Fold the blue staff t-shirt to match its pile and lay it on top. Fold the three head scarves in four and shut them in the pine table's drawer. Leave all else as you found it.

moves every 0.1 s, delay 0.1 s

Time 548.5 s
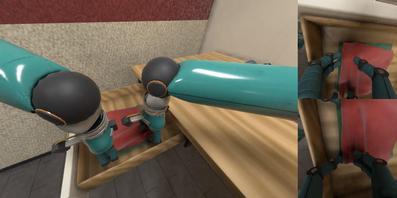C541 R501578302491599514456483588029t500476646i512522647m488522646e576515266 L470577288492598516456482588029t500524646i512478647m488478647e407488285 E505540

R499480501500500500500t500501500 L500481501
R499480501 L500480501501500501500
R500481500501500501500 L500481500
R500481500 L500481500501500501500
R499480501501500500500 L500480501
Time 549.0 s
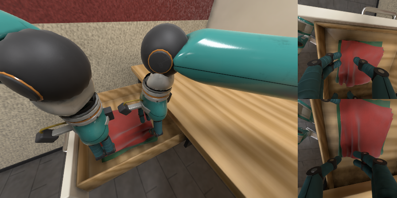C541 R501568302490598515457482588028t500477646i512522647m488522646e578512268 L470567288491598517456481588029t500524646i512478647m488478647e406483286 E505540

R499480501502500500500 L499480501501500501500
R499481501 L499481502
R499481502501500501500 L500481501501500501500
R499481502e501489507 L500480502
R498481502501500500500 L499481502501500500500
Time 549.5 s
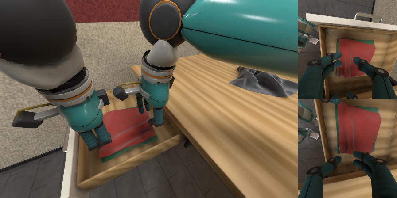C541 R501557303489598518457479588028t500477646i512522647m488522646e578508270 L470556288490598519457478588029t500524646i512478647m488478647e406476287 E505540

R498481503501500500500 L498481503502500500500
R498482503501500501500 L498482503
R499486503 L499486503501500501500
R500491502 L500491502
R500496501 L500495501
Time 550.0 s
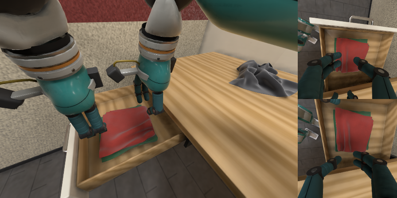C541 R500547304488597519457477587028t500477646i512522647m488522646e578503273 L469547290489597522457476587029t500524646i512478647m488478647e404470287 E505540

hold
R499500500501500500500
hold
R500500500
hold
B501500495
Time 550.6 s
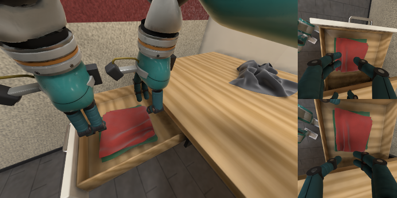C541 R499547304488597520457477587028t500477646i512522647m488522646e578503273 L469546290489597522457476587029t500524646i512478647m488478647e404469287 E505540

B501499486
B502498476
B504497467
B505496458
B505496449
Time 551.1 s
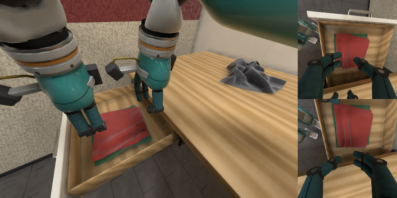C541 R500547304488597520457477587028t500477646i512522647m488522646e578503274 L469546290489597522457476587029t500524646i512478647m488478647e404469287 E505540

B506495443
L500500500 B507494436
B507494431
B507494427
B508493424
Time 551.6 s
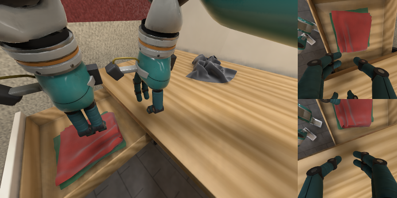C541 R500547304488597520457477587028t500477646i512522647m488522646e580503271 L469546290489597522457476587029t500524646i512478647m488478647e407469290 E505540

B508493421
B508493420
B508493422
B508493424
B508494426
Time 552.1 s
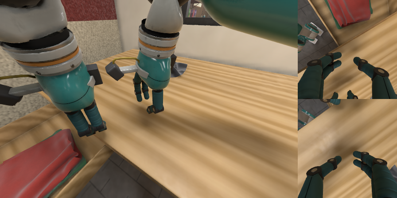C541 R500547304488597520457477587028t500477646i512522647m488522646e578503273 L469546290489597522457476587029t500524646i512478647m488478647e404469287 E505540

B507494431
B506495437
B506495442
B505496450
B504497459
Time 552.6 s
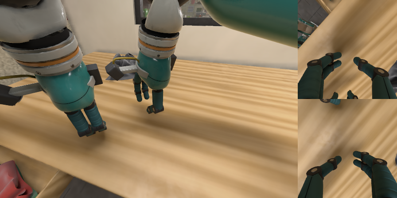C541 R499547304488597520457477587028t500477646i512522647m488522646e578503273 L469546290489597522457476587029t500524646i512478647m488478647e404469287 E505540

B504497468
B503498477
B501499486
hold
hold
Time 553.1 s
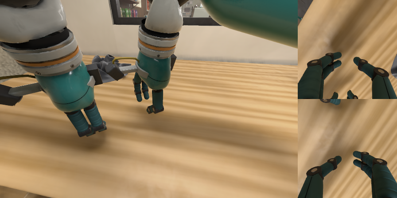C541 R499547304488597520457477587028t500477646i512522647m488522646e578503273 L469546290489597522457476587029t500524646i512478647m488478647e404469287 E505540

hold
hold
hold
hold
hold
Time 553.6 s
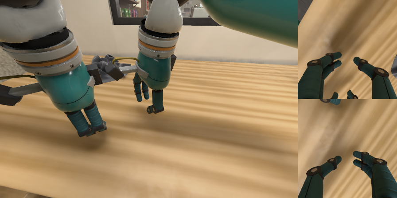C541 R499547304488597520457477587028t500477646i512522647m488522646e578503273 L469546290489597522457476587029t500524646i512478647m488478647e404469287 E505540

E504489
E512470
E519453
E520453
hold
hold
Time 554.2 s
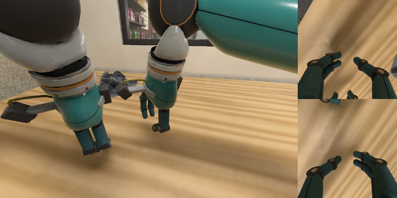C532 R504550303489597521463477590028t500477646i512522647m488522646e581506267 L473549291491597522463476589029t500524646i512478647m488478647e408472292 E509531

hold
hold
hold
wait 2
R502499500501498499500t500502499i500499499 L498499503500498500500t500501500i500498500m500498500
R504497500502495497500t500506498i500496499m500498500 L495497507499495499500
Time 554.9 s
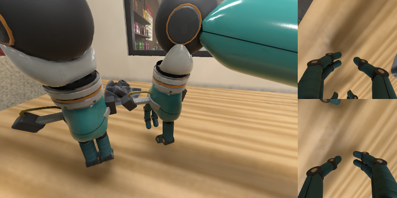C529 R506551303490597521465477591028t500477646i512522647m488522646e582507265 L474550291491597523465476590029t500524646i512478647m488478647e409473294 E510528

R507494499503491495500t500501500i500499500 L491494512498492498500t500501500
R509492499505487493500t500502500i500498500m500499500 L488493516498490498500t500501500
R511492500505486493500t500498501i500501501 L487493518498488498500
R512493500505486493500i500501500 L488493518498488497500
R512493500505486492500i500501500 L488493518498488497500
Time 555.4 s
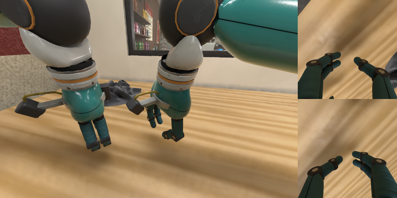C529 R511547303495596527444475579024t500480645i512520647m488521646e586501266 L469547299491598517448480583032t500525646i512476647m488476647e401469290 E510528

R512493500505486492500 L488494518498488498500
R512492500505486492500 L488495518498488498500
R513493499505487493500 L488495518498488498500
R513494500505487493500 L489496518498488497500
R513494500505486492500 L489496518498488497500
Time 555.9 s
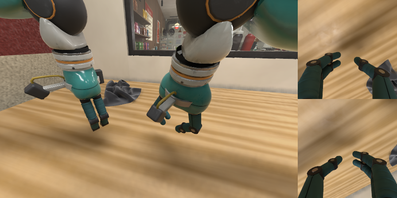C529 R518543303500593536422477558025t500479646i512521647m488521646e591495266 L462544309492599511429486569032t500525646i512476647m488476647e396467286 E510528

R514493500505486492500 L490496518498488498500
R514494500505486493500 L490497518498488498500
R514495500505486493500 L490498517498489498500
R515494500505486493500 L491497518498488498500
R515495500505487493500 L491497518498488497500
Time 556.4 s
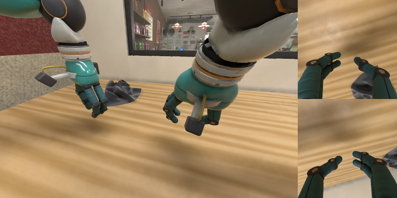C529 R525540303502589545408484535025t500479646i512521647m488521646e598490265 L457542317495600506416492554032t500525646i512476647m488476647e394467285 E510528

R515495501505486492500 L491499518498488497500
R515495501505486492500 L492499517498488498500
R515496501506486493500 L493499517498488498500
R516497501506486495500 L493500518498488498500
R517497500506487498500 L493500517499488499500
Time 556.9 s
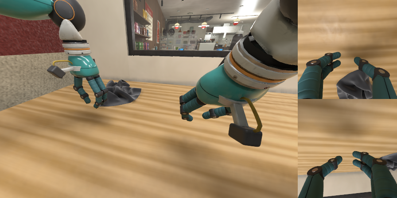C529 R533537304501583555400496508025t500479646i512521647m488521646e607484260 L453541327499600501406498533032t500525646i512476647m488476647e393467285 E510528

R518496500507487501500e529488474 L493501517500487499500e504499503
R518497500508486503500 L493501517500486500500
R518498501508486504500 L494501518500485500500
R518497501508486504500 L495502518501485500500
R519497502508486504500 L495503517501486500500
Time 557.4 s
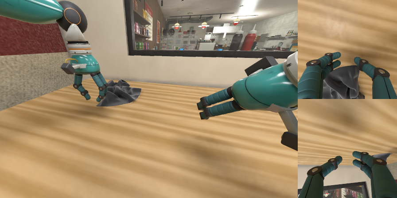C529 R543535304485575565402496482025t500479646i512521647m488521646e622478245 L449542337500600500400500507032t500525646i512476647m488476647e396468287 E510528

R519497502508486504500 L494503517500486500500
R520497502508486504500 L495503517500486500500
R521498502508486504500 L495504518500486500500
R520498502508486504500 L496505518500486500500
R520498503509486504500 L496506517500486501500
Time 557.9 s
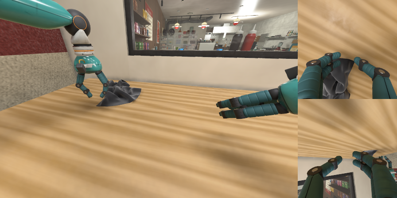C529 R555533306460562568412495453025t500479646i512521647m488521646e634470222 L446544348500600499403500477032t500525646i512476647m488476647e402471290 E510528

R521498504509486505500 L496506517501486501500
R522498503508486505500 L496506518501485500500
R522497504508486504500 L497506518500485500500
R521498504508486504500 L497507517500487500500
R516499503506489503500 L498505513501490500500
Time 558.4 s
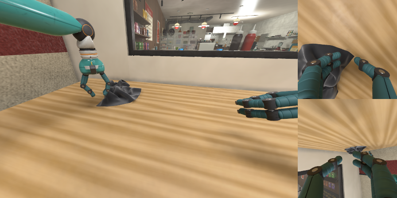C529 R565532307440549564426498432025t500479646i512521647m488521646e635464217 L444547357500600499412500453032t500525646i512476647m488476647e408474293 E510528

R510500501504493502500 L499503508501493500500
R505500500 L500501504
L500501501500499500500
R500500500500500500500
L500500500
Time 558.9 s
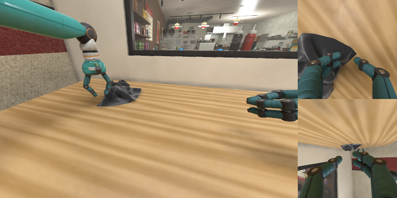C529 R570532308431543559435500424025t500479646i512521647m488521646e635463217 L444548361500600500418500443032t500525646i512476647m488476647e412476295 E510528

L500500500
L499502501
L498505502
L498509502
L497511503500500501500
L497513503
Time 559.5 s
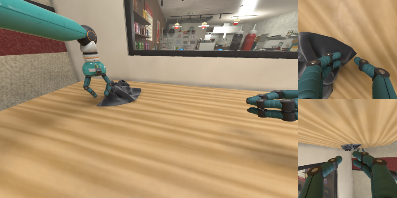C529 R570532308431542559435500424025t500479646i512521647m488521646e635463217 L443550362500600500418500443032t500525646i512476647m488476647e413477295 E510528

L498513502
L499513501
L499513501e504504500
L500514500e504504500
L500513500e504506500
